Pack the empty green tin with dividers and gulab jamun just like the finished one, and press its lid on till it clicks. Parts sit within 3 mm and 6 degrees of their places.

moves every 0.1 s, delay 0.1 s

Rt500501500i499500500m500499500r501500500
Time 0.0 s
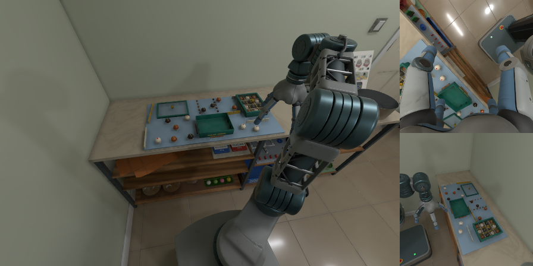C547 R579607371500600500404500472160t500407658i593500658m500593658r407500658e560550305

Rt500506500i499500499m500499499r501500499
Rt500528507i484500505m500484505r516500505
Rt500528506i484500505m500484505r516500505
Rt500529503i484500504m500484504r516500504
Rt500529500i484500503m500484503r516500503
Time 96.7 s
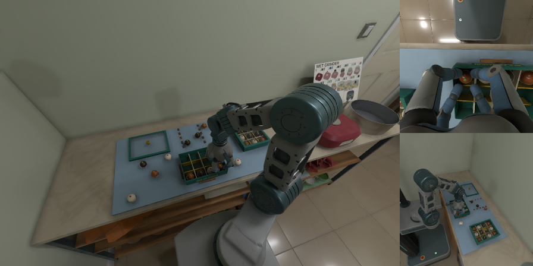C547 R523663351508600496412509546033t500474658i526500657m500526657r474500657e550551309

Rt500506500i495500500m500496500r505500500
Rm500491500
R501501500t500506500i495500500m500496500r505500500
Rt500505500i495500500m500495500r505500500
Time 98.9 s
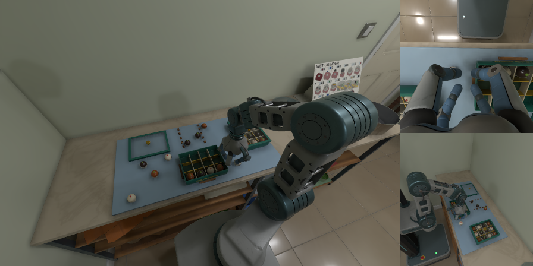C547 R540657356502600499411502546034t500473658i527500657m500527657r473500657e560551302

R513507506m500501500
R507506503
R503504501
hold
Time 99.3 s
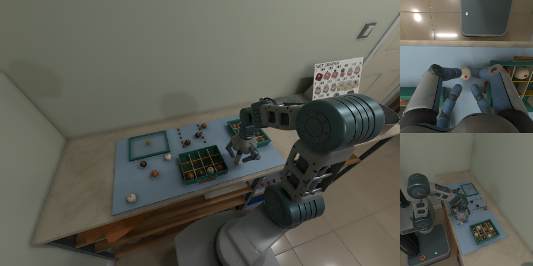C547 R547660359500600500411500546035t500473658i527500658m500527657r473500657e562551303

hold
hold
R500505500
R500509499
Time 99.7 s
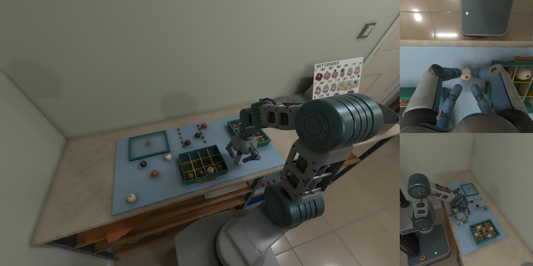C547 R547661359500600500411500546036t500473658i527500658m500528657r473500657e562551304

R500511500
R499512500
R499510500
R500506500
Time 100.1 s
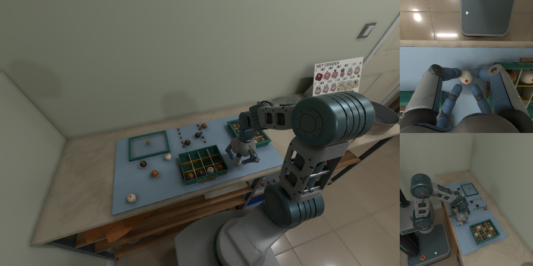C547 R547665359500600500411500546036t500473658i527500658m500528657r473500657e561552307

hold
hold
hold
Rt500506500i495500500m500495500r505500500
hold
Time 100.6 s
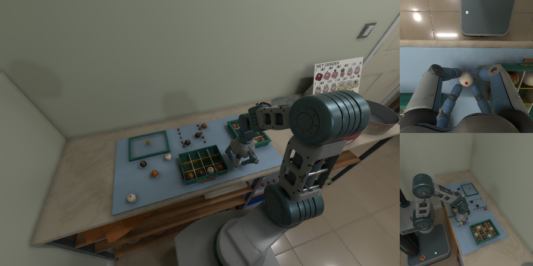C547 R547667359500600500411500546035t500473658i527500658m500528657r473500657e560552308

Rt500506500i495500500m500495500r505500500
Rt500501500i499500500m500499500r505500500
Rt500503498i496500498m500496498r503500498
Rt500504498i494500498m500494498r504500498
R500498500
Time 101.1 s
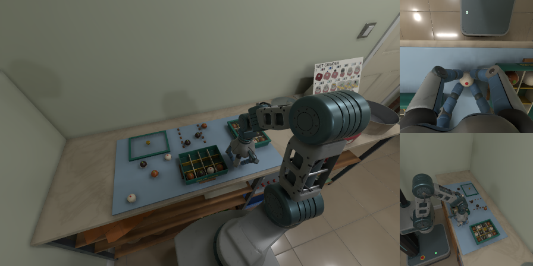C547 R547667359500600500411500546028t500478658i524500658m500524658r477500658e560552308

R500493500i495500498m500495498
R498486500
R496479500500500499500
R487475501500500498500
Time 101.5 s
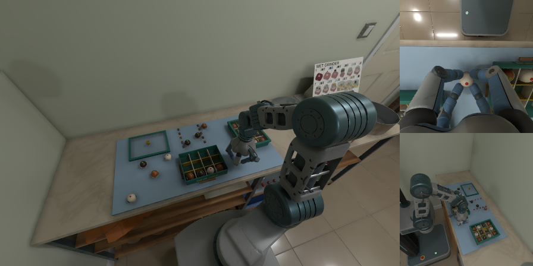C547 R546663359500600500411500546027t500478658i523500658m500524658r477500657e561552306

R473474503501500496500
R459480504502500494500
R449490505502500494500
R451501505501500495500
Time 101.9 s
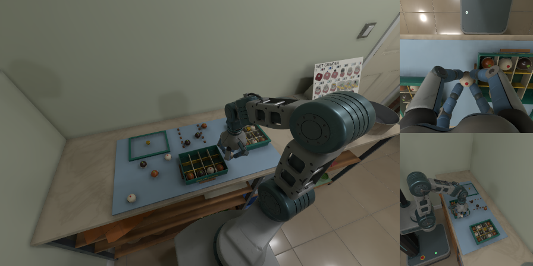C547 R533653360507600503412505547027t500478658i523500658m500524658r477500657e558550303

R463512503
R478518502500500499500
R491520500
R498518500
